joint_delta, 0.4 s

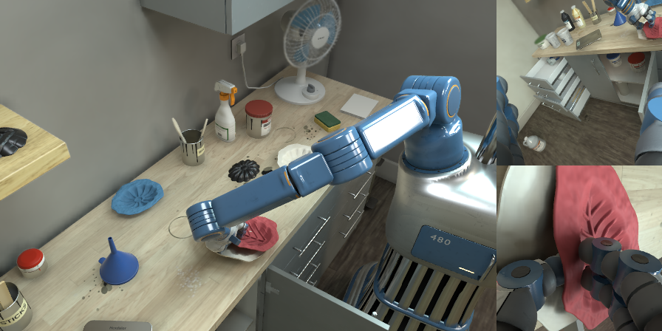R joints 13 79 -65 53 24 79 147, 399 -518 52, -55 -4 -83, -81 25 53, 0, tips 0 -12 114, 15 8 115, -15 11 115. L joints 3 11 -18 146 92 60 -100, 376 95 331, 51 -83 -23, -82 -39 -42, 115, tips 0 72 116, 15 -71 117, -15 -71 117. Torso joints 203. Camera 1006 -164 912, -67 -34 -66, -46 89 1

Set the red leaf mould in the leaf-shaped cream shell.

R419472497671462343383500t500508495i499496497m502493497
